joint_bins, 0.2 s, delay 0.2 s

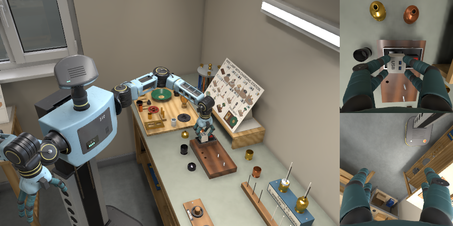R joints 37 135 -9 116 -42 102 102, 271 -389 424, 0 0 -100, 0 100 0, 112, tips 19 -66 131, 19 66 131, -19 66 131, -19 -66 131. L joints 92 84 -102 96 -96 84 63, 416 495 119, -4 10 -99, 63 77 5, 24, tips 18 20 129, 19 -20 129, -19 -26 131, -19 26 131. Torso joints 766. Base. Camera 895 -659 1175, -42 69 -59, 85 52 0

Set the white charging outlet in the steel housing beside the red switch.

128 128 128 128 128 128 128 255 128 128 128 128 128 128 128 128 128 128 128 128 128 128 128 128 128 128 128 20 128 128 128 128 128 128 128 128 128 128 128 128 128 128 128 128
